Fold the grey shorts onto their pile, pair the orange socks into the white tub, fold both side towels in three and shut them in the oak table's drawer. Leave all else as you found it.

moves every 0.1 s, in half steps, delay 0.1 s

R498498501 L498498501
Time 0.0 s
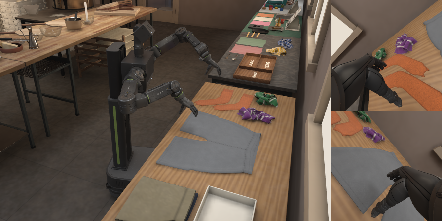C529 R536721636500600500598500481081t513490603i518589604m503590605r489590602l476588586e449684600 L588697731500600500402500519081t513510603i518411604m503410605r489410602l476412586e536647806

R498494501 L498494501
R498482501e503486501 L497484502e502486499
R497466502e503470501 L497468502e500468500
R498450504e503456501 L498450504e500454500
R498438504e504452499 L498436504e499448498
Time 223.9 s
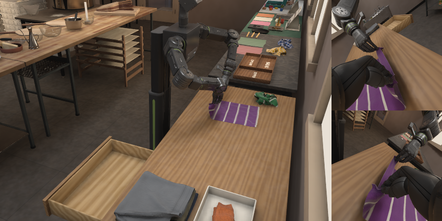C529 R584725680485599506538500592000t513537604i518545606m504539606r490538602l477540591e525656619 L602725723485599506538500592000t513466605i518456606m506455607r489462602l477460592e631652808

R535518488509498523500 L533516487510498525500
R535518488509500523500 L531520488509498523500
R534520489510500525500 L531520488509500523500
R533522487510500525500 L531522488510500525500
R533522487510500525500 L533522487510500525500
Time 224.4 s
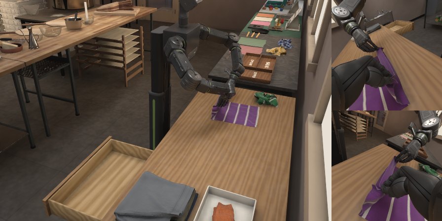C529 R592729677467594513537500593000t513537604i518545606m503539606r490538602l477540591e536661623 L609729720467594513537500593000t513466605i518456606m506455607r489462602l477460592e631657802

R533522487510500525500 L534522489510498525500
R534522489508500526500e563520542 L532522490510498525500
R532522490508500526500e571514546 L531522488510500525500
R532522490507498524500e574510551 L531522488510500525500
R529520490508498522500e575510555 L529520490510500522500
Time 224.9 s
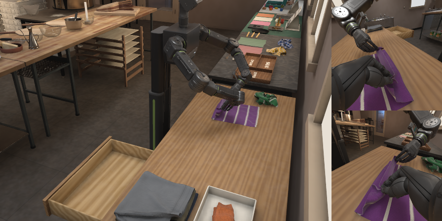C529 R599734674449584520537500593000t512537604i518545606m503539606r490538602l477540591e549666631 L616734718449584520537500593000t513466605i518456606m506455607r489462602l477460592e630665793

R524522496510498522500e584492566 L526520492509500520500
R520514494506500515500e580476557 L519514492506500515500
R514504493e557476536 L509508496
hold
R499498498
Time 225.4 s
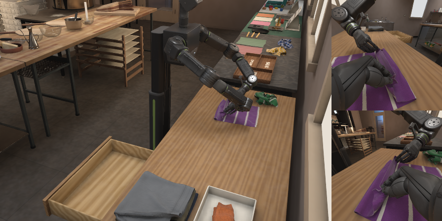C529 R604737673438575524536499593000t512539604i518545606m504536605r490538602l477540591e565664642 L621737716438574524537501593000t513466605i518456606m506455607r489462602l477460592e627670782

L497498502502500499500
R497500502500500500500
hold
hold
B503500500
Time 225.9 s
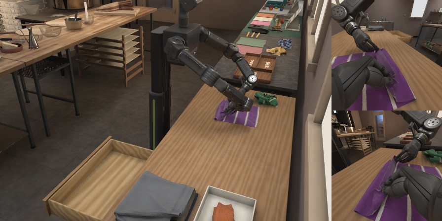C529 R604737672438575524536500593000t512539604i518545606m504536605r490538602l477540591e565663642 L621738716438574525537500593000t513466605i518456606m506455607r489462602l477460592e627670782

B512500500
B521500500
L503502498 B523500500
B516500500
hold
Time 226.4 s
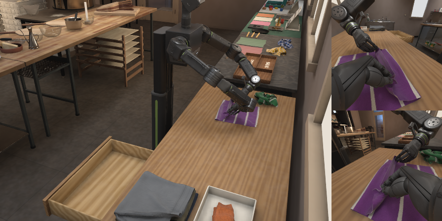C529 R611738669438575524536500593000t512539604i518545606m504536605r490538602l477540591e572664640 L628738713438574525537500593000t513466605i518456606m506455607r489462602l477460592e633670779

hold
hold
R494496502
hold
hold
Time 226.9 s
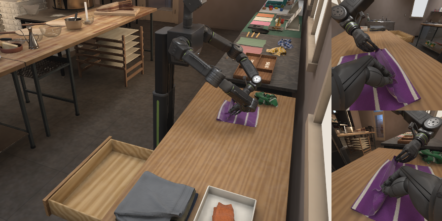C529 R611737669438575524536500593000t512539604i518545606m504536605r490538602l477540591e573663638 L628737713438575525537500593000t513466605i518456606m506455607r489462602l477460592e635670779

hold
R494496502500500500500
R494496502
hold
hold
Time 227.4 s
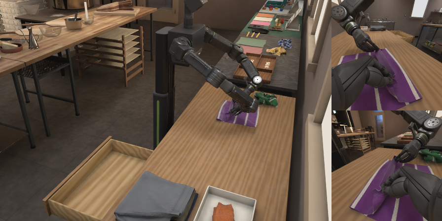C529 R612737669438575524536500593000t512539604i518545606m504536605r490538602l477540591e573663638 L629738712438574525537500593000t513466605i518456606m506455607r489462602l477460592e635670779

hold
R498508501498500497500 L499508503499500496500
R499516503496500491500 L499514503496500491500
R498522504494500487500 L501522504494500487500
R499522503495500486500 L502522503494500487500
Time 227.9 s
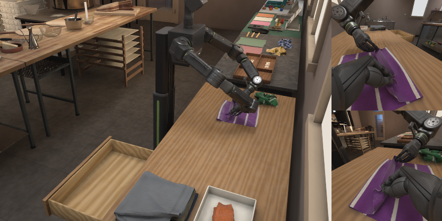C529 R612739668439576524536500593000t512539604i518545606m504536605r490538602l477540591e573664639 L629739712439576524537500593000t513466605i518456606m506455607r489462602l477460592e635670779

R499514503 L501516502
hold
L498500501
hold
hold
hold
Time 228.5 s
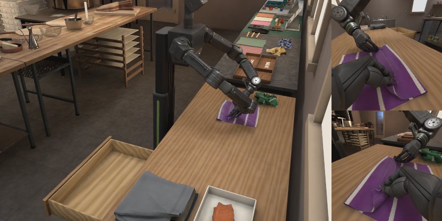C529 R613742669444580522536500593000t512539604i518545606m504536605r490538602l477540591e572664638 L630742712444580522537500593000t513466605i518456606m506455607r489462602l477460592e634671780

hold
hold
R496500501
hold
hold
R497498502
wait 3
R489484505497500495500 L489486505498500494500
R478470508495500489500 L478472508496500488500
R471458510494502485500e458460442 L472460512494498485500
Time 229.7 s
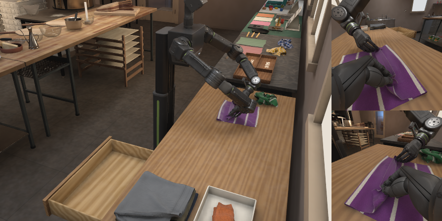C529 R612742669444580522536500593000t512539604i518545606m504536605r490538602l477540591e571664637 L629742713444580522537500593000t513466605i518456606m506455607r489462602l477460592e635671780

R469456512493502483500e453462445 L467456513493498483500
R470454513493502483500 L467456513493498483500
R472456512493500483500 L467458513494500485500
R469460512494500485500 L467460513494500485500
R466464514494500485500 L466464514491500484500e508462536
